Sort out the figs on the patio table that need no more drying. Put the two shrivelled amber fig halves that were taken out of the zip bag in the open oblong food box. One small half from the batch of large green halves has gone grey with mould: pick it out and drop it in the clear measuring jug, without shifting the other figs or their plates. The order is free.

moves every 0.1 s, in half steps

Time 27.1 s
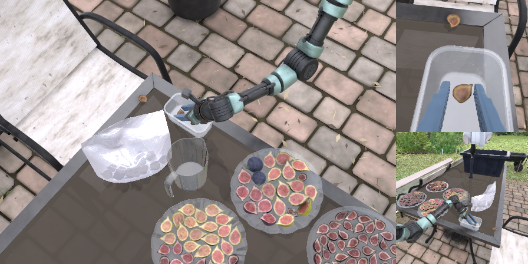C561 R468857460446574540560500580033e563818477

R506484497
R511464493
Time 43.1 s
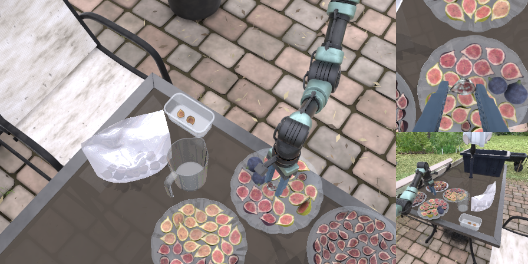C561 R536826381488598486448506585037e573796451

R407454543492504521500
R401468546492504521500e474516521
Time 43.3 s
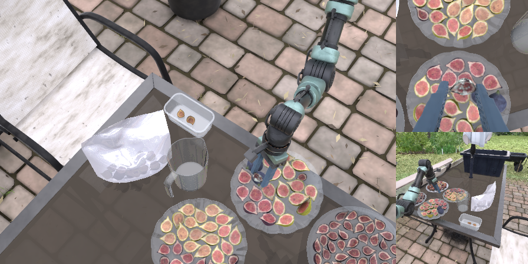C561 R524819387478596482449505586037e570798453

R401482546494504521500
R399490546494504521500
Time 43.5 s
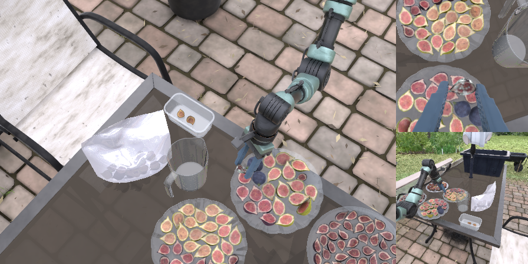C561 R515817390472594480450504587037e567800456

R396492547492502521500
R398492548492502521500
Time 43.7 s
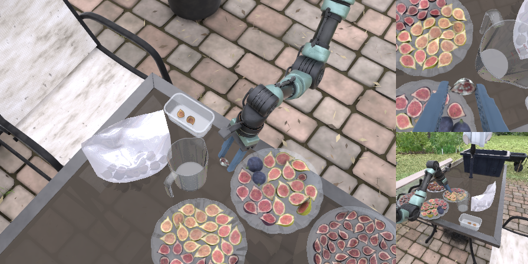C561 R504816395465591478451502587037e563802460

R401496546492504521500
R407504541494504521500
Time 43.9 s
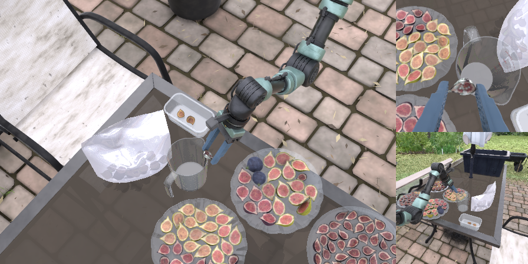C561 R490815402456586475452501588037e560804463

R427524527494502515500
R447548510e498514516
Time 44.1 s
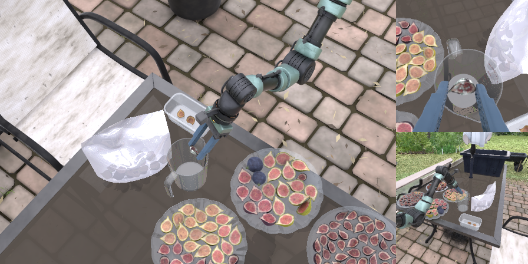C561 R481818405450583474453500588037e558806466

R464562498
R477566492500500502500
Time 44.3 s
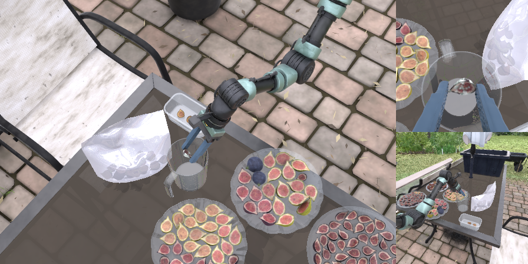C561 R477824405450582473453500588037e558807467

R485552492
R492534495
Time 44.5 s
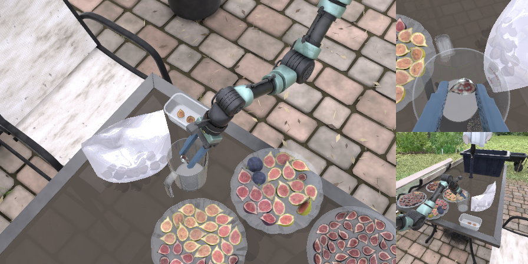C561 R475831404449582473453500588037e558808468

R496518498
hold
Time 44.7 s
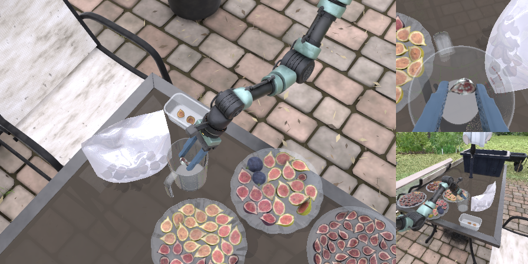C561 R475833404449582473453500588037e558808469

hold
hold
R500500500500500500510
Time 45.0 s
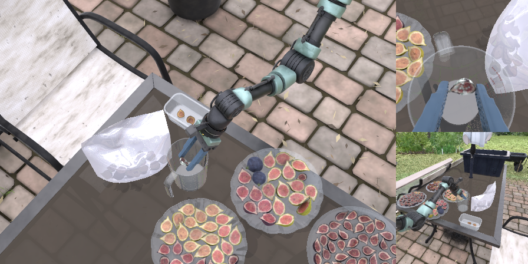C561 R475833404449582473453500588037e558808469

R500500500500500500509
hold
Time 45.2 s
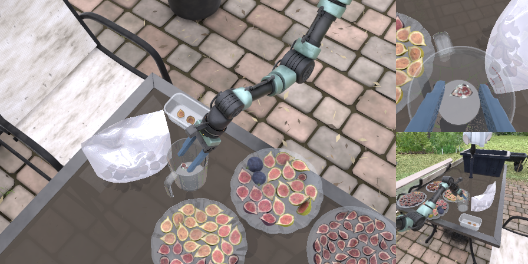C561 R475833404449582473453500588046e558808469

hold
R502492500
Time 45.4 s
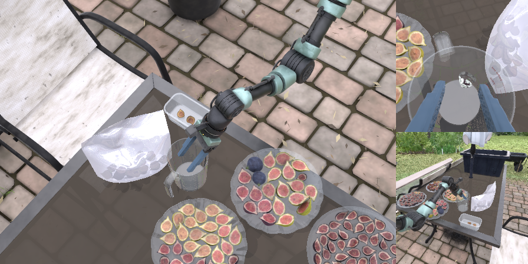C561 R475833404449582473453500588046e558808469

R506478503
R513456507
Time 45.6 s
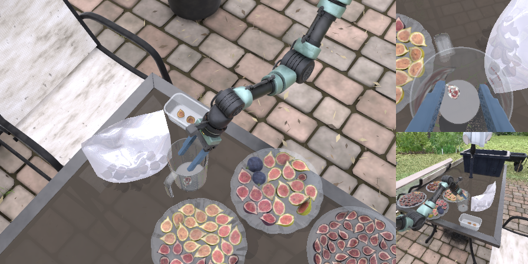C561 R475832404449582473453500588046e558808469

R523434512
R534424518498502504500
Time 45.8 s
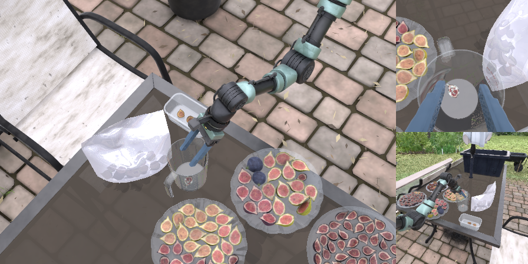C561 R478824405449582473453500588046e558808468

R548432525493502511500
R555448528490500519500
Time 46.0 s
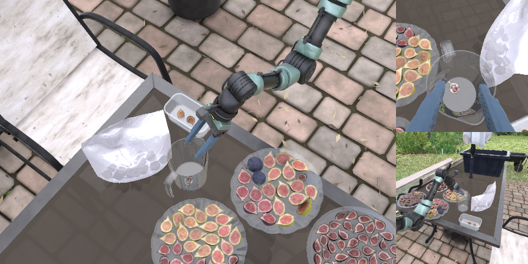C561 R481817407447580472453500588046e561810469

R557464530490500523500
R550478525490500519500
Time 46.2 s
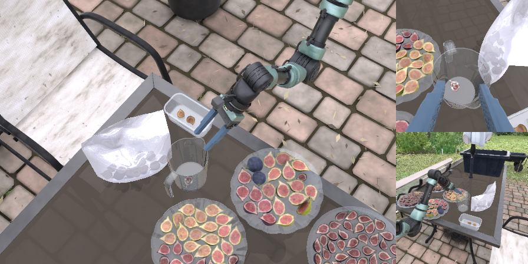C561 R489811411439572468453500588046e565816473

R534486518493500513500
R517494510
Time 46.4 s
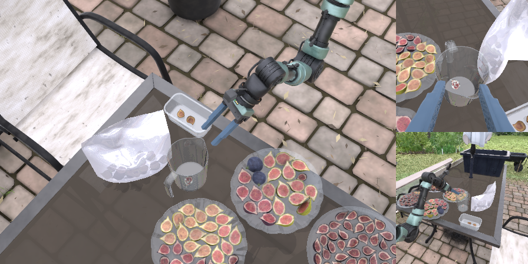C561 R493810414435568465453500588046e569820476

R506498503500500502500
R502500500
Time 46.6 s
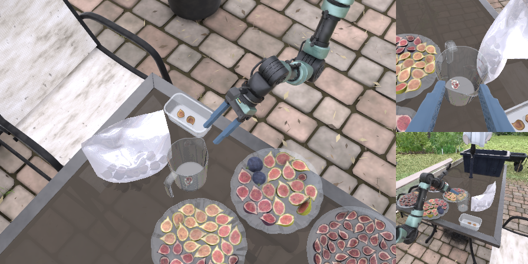C561 R494809414435567465453500588046e569820477

hold
hold
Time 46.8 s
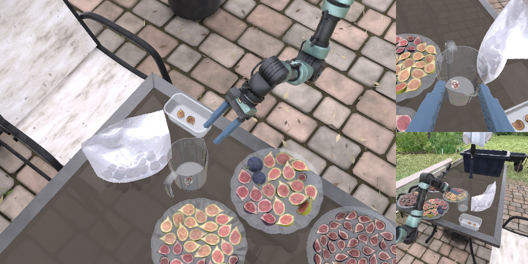C561 R494809414435567465453500588046e569820477

hold
hold
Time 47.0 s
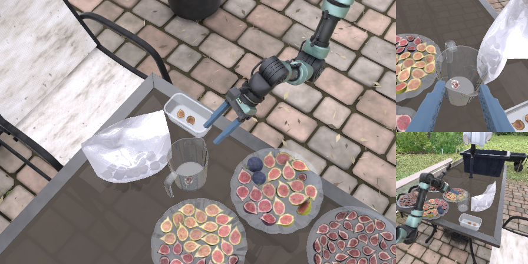C561 R494809414435567465453500588046e569820477

hold
hold
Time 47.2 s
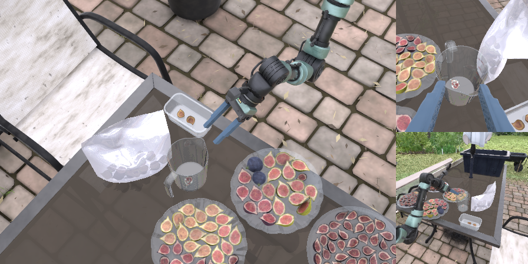C561 R494809414435567465453500588046e569820477

hold
hold
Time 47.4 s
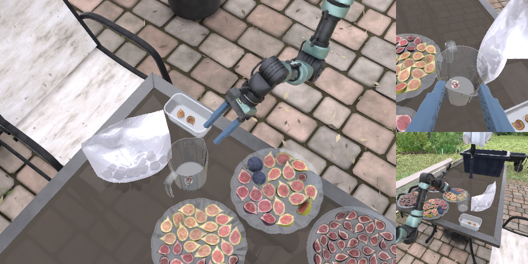C561 R494809414435567465453500588046e569820477

done
